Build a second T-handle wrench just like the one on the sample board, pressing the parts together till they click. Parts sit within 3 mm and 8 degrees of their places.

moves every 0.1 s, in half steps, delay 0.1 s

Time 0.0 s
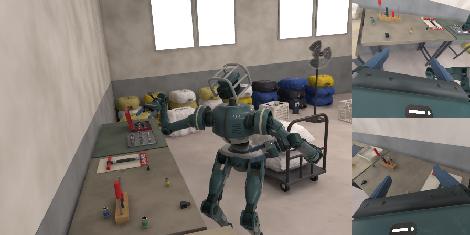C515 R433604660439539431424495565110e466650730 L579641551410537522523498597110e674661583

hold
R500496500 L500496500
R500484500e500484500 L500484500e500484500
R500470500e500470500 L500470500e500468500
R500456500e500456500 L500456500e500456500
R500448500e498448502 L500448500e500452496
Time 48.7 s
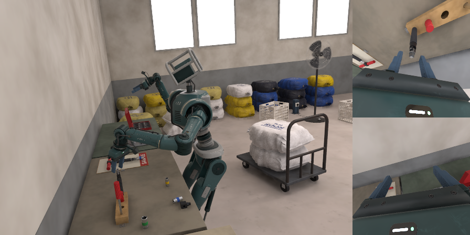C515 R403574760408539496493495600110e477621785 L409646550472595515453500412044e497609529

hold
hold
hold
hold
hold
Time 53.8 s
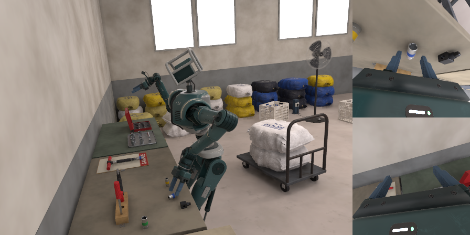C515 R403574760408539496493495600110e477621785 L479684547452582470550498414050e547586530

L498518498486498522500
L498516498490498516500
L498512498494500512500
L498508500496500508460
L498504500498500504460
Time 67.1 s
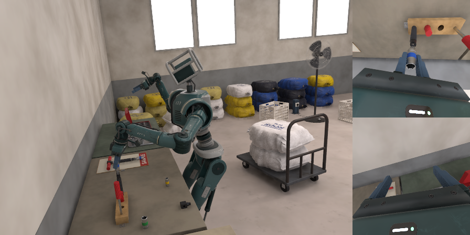C515 R403574760408539496493495600110e477621785 L409641549470595500495498400023e495608529

L500530500498500496500
L500530500502500496500
L500532498506502496500
L500532498508502496500
L500534498506500496500
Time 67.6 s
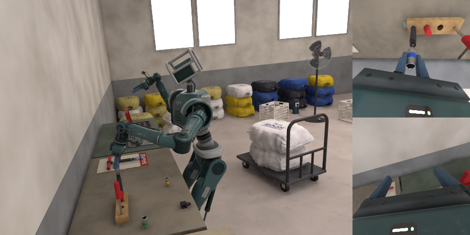C515 R403574760408539496493495600110e477621785 L408642549470595499495497400023e495608529

L500534498504500496500
hold
hold
L502534500502502494500
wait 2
L502538500
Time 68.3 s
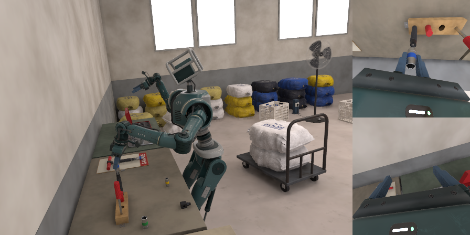C515 R403574760408539496493495600110e477621785 L408642549469595501495500400023e496608529

L500540500
L500548498
L502554498
L502558498
L502562498
hold
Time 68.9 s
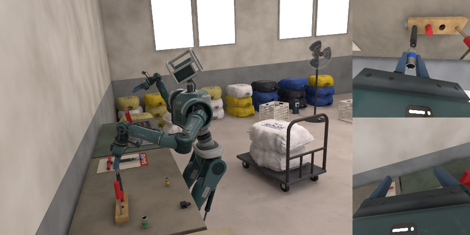C515 R404574761408539496493495600110e477621785 L408642549468595501495500400023e496608529

L500554500
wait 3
L502546500
L502538500
L502526500
L500512500
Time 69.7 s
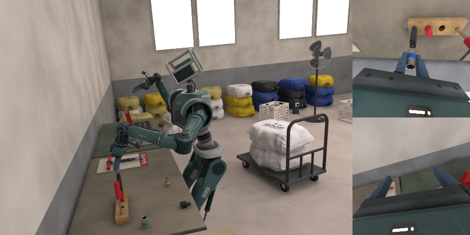C515 R404574760408539496493495600110e477621785 L409643549469595501495500400023e496609529

L500500500
L500490502
L500486502e500488498
L500486502
hold
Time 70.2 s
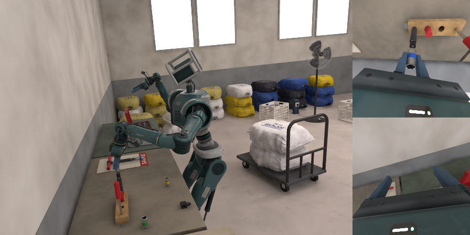C515 R403574760408539496493495600110e477621785 L408642549471596502495500400023e495608529

hold
hold
L500502500
L500506500
L500508500
L502508500500500500521
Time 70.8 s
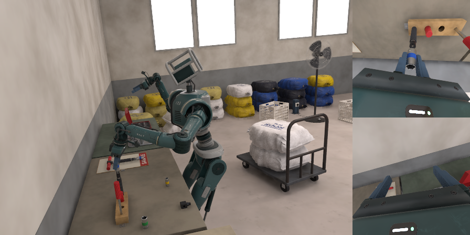C515 R403574760408539496493495600110e477621785 L408643549471596502495501400023e495607529

hold
hold
L500502500
hold
hold
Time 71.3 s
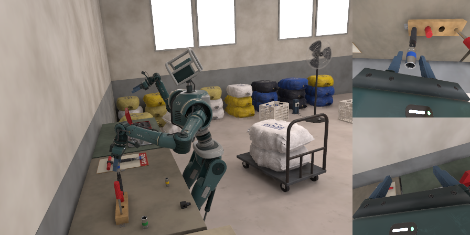C515 R403574760408539496493495600110e477621785 L409643549471596502495501400044e495607529

hold
hold
hold
hold
hold
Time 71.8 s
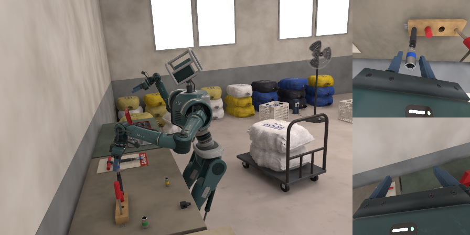C515 R403574760408539496493495600110e477621785 L409643549471596502495501400044e495607529

hold
L504490500
L508476500
L512456498
L516438498
L516426498
L514426500
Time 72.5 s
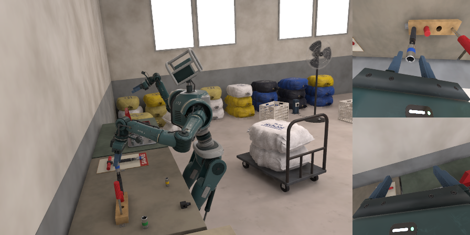C515 R403574760408539496493495600110e477621785 L411635549471596502495501400044e496605528

L506440500
L502460502
L500482500
hold
hold
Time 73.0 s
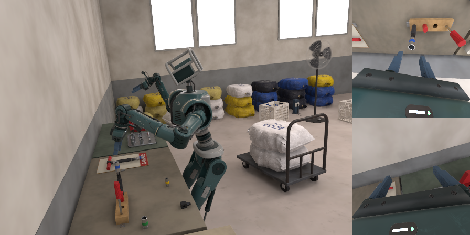C515 R403574760408539496493495600110e477621785 L413621549471596502495501400044e494601529

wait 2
B500501501
B499504503
L500500500 B498509506
B498514510
B497518513
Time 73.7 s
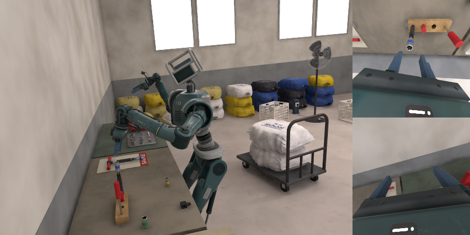C515 R403575757408539495492495600110e476621783 L414621547471596502496501400044e495601527

B496522516
B495526518
B495529521
B494532524
B494535526
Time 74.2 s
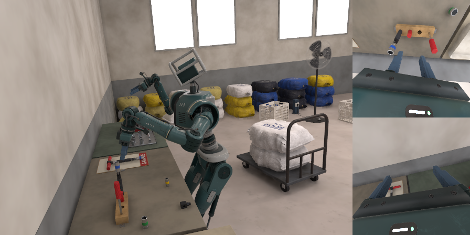C515 R402574739409539489486495599110e474621769 L426621529471596500502501400044e508601514

B493537526
B493538527
B493538528
B493539529
B493538528
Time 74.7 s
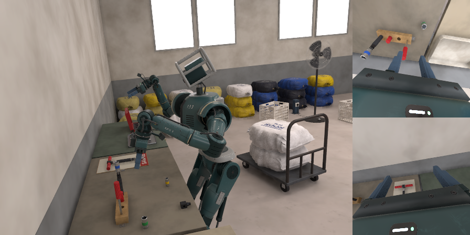C515 R403574709410539480477495597110e471621745 L447621502471596497511501401044e530601496

B493537527
B493536526
B494534524
B494531523
B495528521
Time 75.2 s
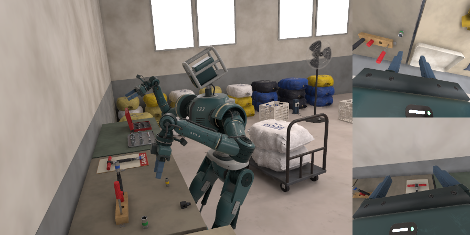C515 R406574679412539472467495594110e471621722 L471622478472596495521501402044e554601480

B496525518
B497521515
B497517512
B498513509
B498508506
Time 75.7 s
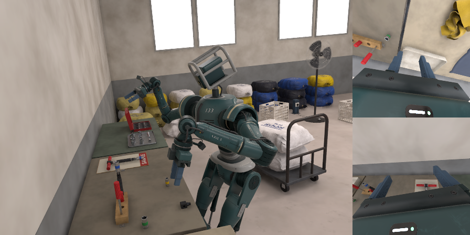C515 R410574660414539466462495592110e472621707 L487622463472596493527501404044e571601471

hold
hold
hold
hold
hold
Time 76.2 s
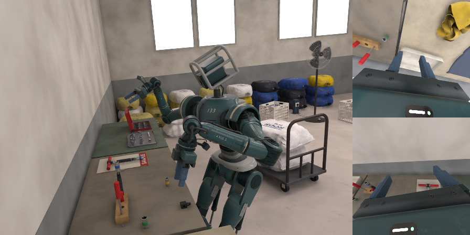C515 R411574657415539465461495592110e472621705 L490621462472596493528501404044e573601469

hold
hold
R498494486502494504460 L494504508496510500496
R498488466504484508460 L486508518490522502500
R496478438506472516460 L474514536482540504500
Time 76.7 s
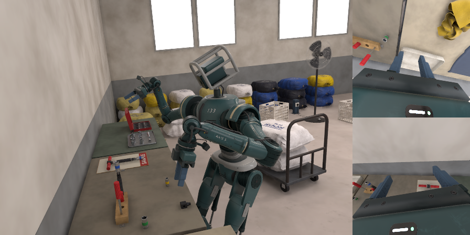C515 R411574655415538463458494590103e472621705 L490622462472596492524499403040e573601469

R495470416508460522460 L464518552474556504500
R499466398508452526460 L456522562468566504500
R507466390506448528464 L452524566464572504500
R517468388502446528500 L450524568464572502500
R525470388498446528500 L450524570462572502500
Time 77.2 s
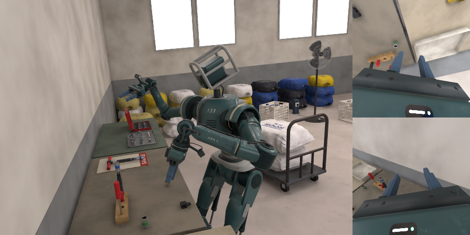C515 R411566631429525435430476567058e470614706 L479627477462591485470473408040e569604470

R533472388494444528500 L448524572462570502500
R541476392488444526500 L451524574460570502500e460508506
R543484402480446518500e498460506 L449522574460568502500e456506508
R541494414474450508500e500460506 L449520574460566502500e452506510
R530506430466462494500 L449522576460566500500
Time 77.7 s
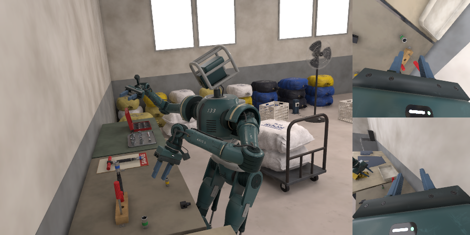C515 R420560603464506407412464531044e469604707 L466633496450585482426447458040e558607471

R514520446462476476500 L449522578458564500500
R494536460460490456500e492522492 L447522578458562502500
R478544472462502444500e498518496 L449522576458560504500
R472542484472510448500 L458518562464548504500
R476532492482510460500 L468514550472538502500
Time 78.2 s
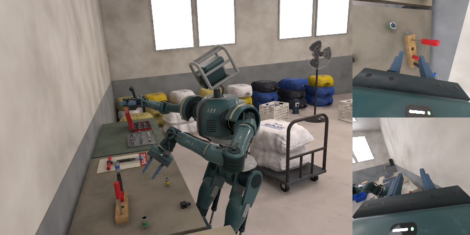C515 R420568592473482405404504527044e468603706 L452639517438577483422443524040e543609476

R478528496488510468500 L472512542476532502500
R478524496490510472500 L472510542478530502500
R480524498492512474500 L472510540478528502500
R480524502496512478500e498484500 L474510536478526504500
R482530500498510478500 L476512534478526504500
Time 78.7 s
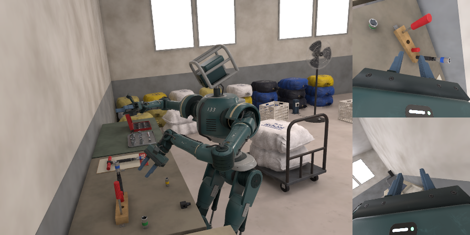C515 R414574591459481411412532534044e468596707 L445642528432572485434450557040e534608481

R480534500498510476500 L474516536478526502500
R476546500500516466500 L462512546470536504500
R472576498502524452500 L452522560458548506500
R476598498508526444500 L442528562450552510500
R486614500514524442500 L438532556446552510500
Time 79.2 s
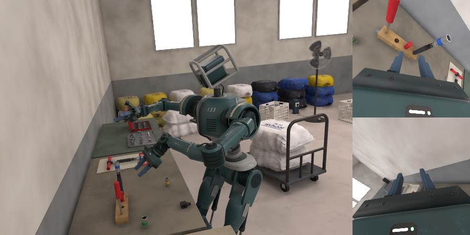C515 R408589591442497419432557546044e466598706 L435647540425565489461470587040e525607487

R502616502518522444500 L442530542452544510500
R516616502522518446500e480512482 L448528526464532508500
R530614502528512448500 L462522512478520506500
R540610506530508450500 L478514502
R556608510534504452500 L492504498
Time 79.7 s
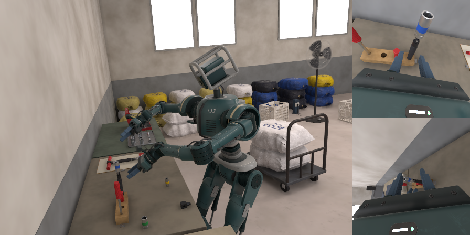C515 R411619591439542433474569567044e462602702 L422654549417556493492500600040e516608496

R566602514536502456500 L498502500500500500500
R574594517538498458500
R580584523540494458500 L500500500
R586574529542490460500
R592566533544486460500
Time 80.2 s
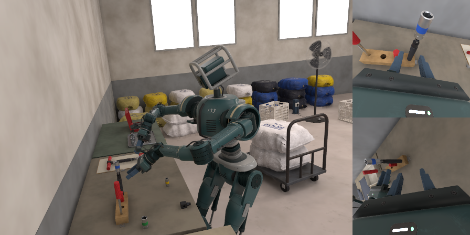C515 R430644596464581454497549587044e457606697 L422654549417556493492500600040e515608497

R592556539544482462500
R594546547546478464500
R590534551546474468500
R582524551542474470500e482504474
R560514542532478476500e486500478
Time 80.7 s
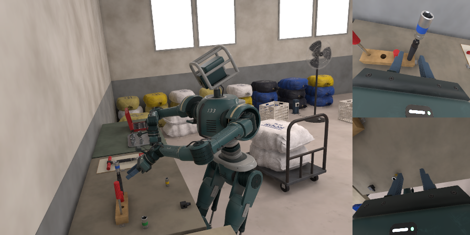C515 R454656608500599487489512599044e452610690 L422654549417556493492500600040e515608497

R538506530522484484500e490500482
R520502514512492492500e494504492
Re496498492
hold
R498500500
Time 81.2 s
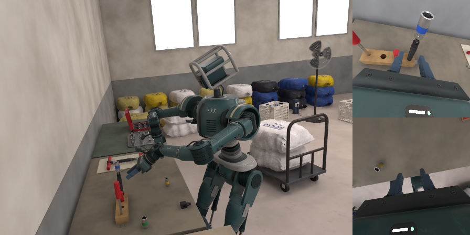C515 R461658613510599502480500598044e450610686 L422654548417556493492500600040e515608497

hold
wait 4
L498500500
hold
hold
hold
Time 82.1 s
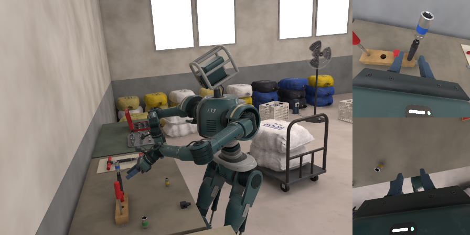C515 R461658613510599502481500598044e450609686 L421654548417556493492500600040e515608497

L494502502
L486508502
L476516504
L468520504
L462522502
L464522502
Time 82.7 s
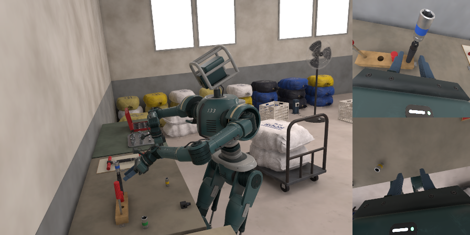C515 R461658613510599502481500598044e450609686 L417657549417556493492500600040e513609500

L470520500
L476516498
L484510498
L490506500
hold
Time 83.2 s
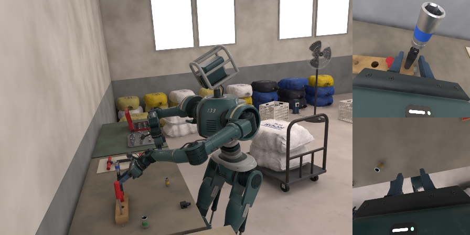C515 R461658613510599502481500598044e450609686 L409662549417556493492500600040e510612505

L500502500
hold
L500500498500500500460
L500500500
hold
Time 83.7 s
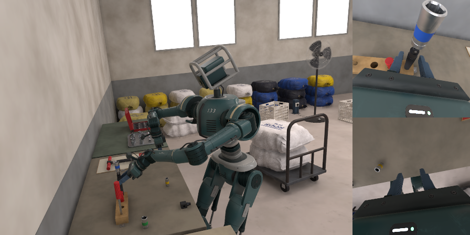C515 R461658613510599502481500598044e450609686 L409662549417556493492500600036e510612506

hold
hold
hold
hold
hold
R504502486 L500488500
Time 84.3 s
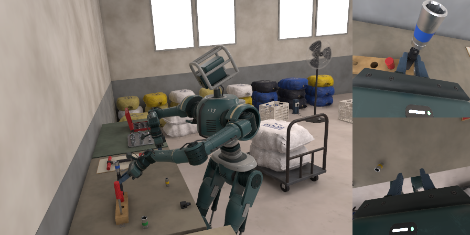C515 R461658613510599502481500598044e450609686 L409662549417556493492500600020e510612506

R510502468500500502500 L500472500
R522498440498500504500 L498444500
R535492420496498504500 L500420500
R549482408496498506500 L500400498
R559474404496498506500 L500390494
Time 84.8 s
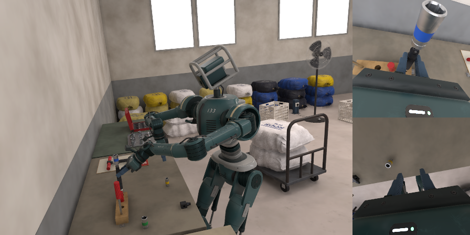C515 R466657599508600500480501598044e444614674 L409650549417556493492500600020e509606504

R563470404494498506500e473488366 L496382490498500498500
R565472404496498506500e481474364 L494378488498500496500
R561478402496500506500e493462364 L496374488498500496500
R559486398e507466368 L502374486498500496500
R553494394498500502500e519478378 L514378482
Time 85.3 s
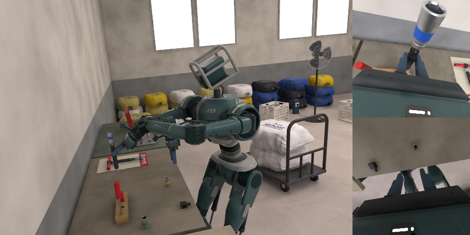C515 R482650573502600497479503598044e438611638 L408619546419559492492502600020e510588502

R549502392 L528388478500500498500
R541514390 L554410474e540450468
R531526390500500496500 L578438471500500502500e556464450
R521538392502500494500 L598478473500500504500e568484436
R513548396502502494500 L608512477500500506500e574504431
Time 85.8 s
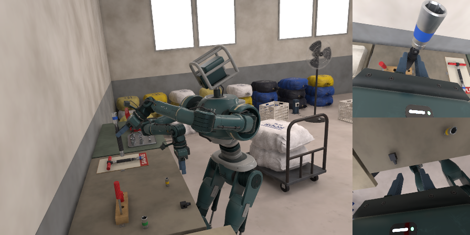C515 R493653544503600498479503598044e447609608 L421595540420559492492502600020e519574496

R499562406502502494500 L608536483502500506500e572518438
R487572420504502492500 L598542487502500504500
R480572444504502492500 L570536494
R480564466502500494500 L542524498500498502500
R484548486500500496500 L520512502
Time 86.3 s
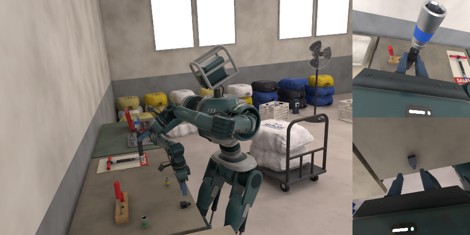C515 R492670524509600502481499598044e459615593 L444603536418556493492501600020e535577482

R492530496
hold
R500504500
hold
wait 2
R500506504
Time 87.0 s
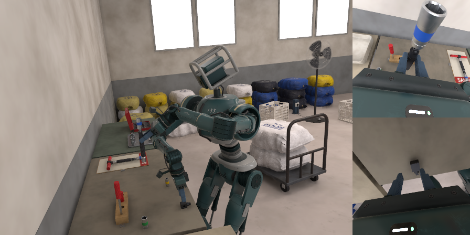C515 R490675523510599502481500598044e461618593 L446604536417556492491501600020e536578481

R500514506
R500526510500500502500
R502534514
R502540514500498502500
R502540510
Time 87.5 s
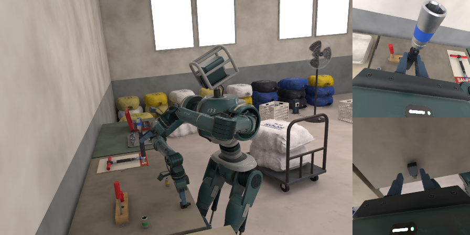C515 R491681525509600502481500598044e461621594 L446604536417556492491501600020e536578481

R502534506
R502528502
R502518500
R502510500
R502504500
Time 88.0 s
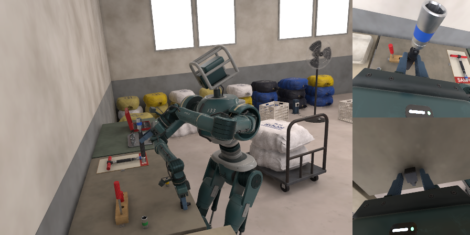C515 R491689526509600502480500598044e462625595 L446604536417556492491501600020e536578481

R500502500
R500500500500500500460
R500500500500500500460
R500500500500500500460
R500500500500500500467
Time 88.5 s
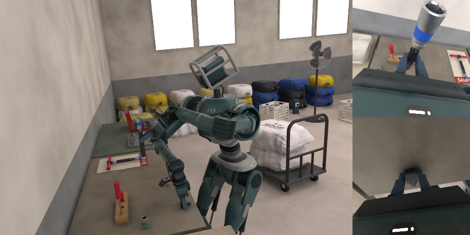C515 R491689526509600502480500598028e462625595 L446604536417556492491501600020e536578481

hold
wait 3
R500490500
R500476502500502500500 L502500498
R492460510496508498500 L504502492504496498500
R482448522494516496500 L506506480510488496500
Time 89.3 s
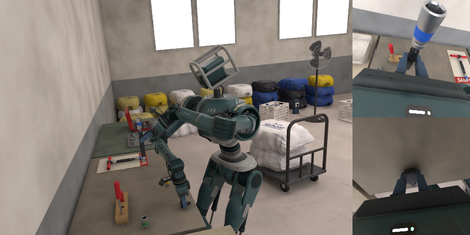C515 R491687526509600502480500598026e461624596 L446604536417556492491501600020e536578481

R466450542490526492500e444486562 L510514464520474494500
R450460558488534490500e437492588 L516524448528460492500
R434474570488536488500 L520530444536450492500
R427480575490534488500 L522534450540446492500
R423480575494534488500 L522536458542444492500
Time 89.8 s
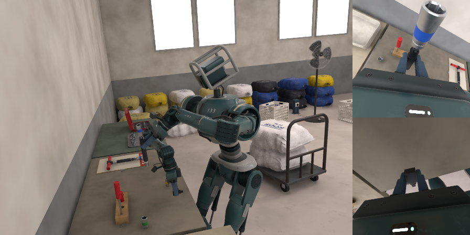C515 R481676538515598490504510599026e448622614 L449609526424563483464482592020e539581479

R420476569496532488500 L524538468544444494500
R416472565498532488500 L526540476546444494500
R414466559498534488500 L528542484546444494500
R412458551502536488500 L528544494548446494500
R412452545504538490500 L530548500550448496500e508528496
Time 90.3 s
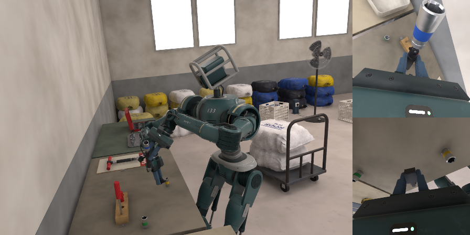C515 R459669556521596480536512593026e441621642 L455620518440577477425456549020e540588477

R422452533508540490500 L528548504550450494500e512528494
R436458522510540490500e492470518 L530548510550450492500
R462472506508532490500 L528548516552452490500
R484486496506522494500 L528548520552452488500
R502498490504512498500 L526550522552452484500
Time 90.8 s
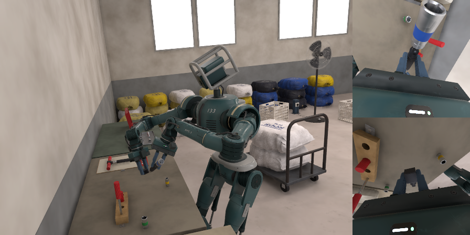C515 R441659564523595478565502576026e439614650 L463633520454588491412453488020e543596475

R508502490 L524548526550454482500
L520548530550456480500
R504500498 L514546534546458480500
L504542536538466482500
L496532538528476486500
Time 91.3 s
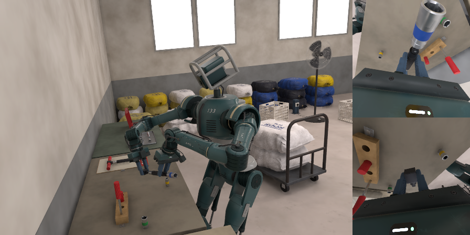C515 R442659562522595479569500572026e439614648 L468647527469594516423485438020e546607475

L490520528516486492500
L490510518
L494504508502500500500
hold
hold
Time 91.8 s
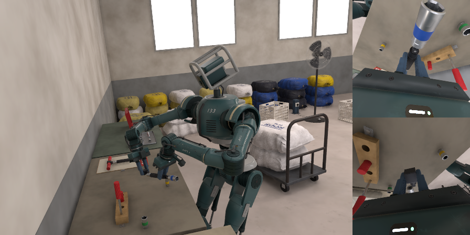C515 R442659562522595479569500572026e439614648 L467652533473593525431500428020e543612477

L502496500500500500500
hold
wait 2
R498498498498500500500
R496500494
R494500490498500502500
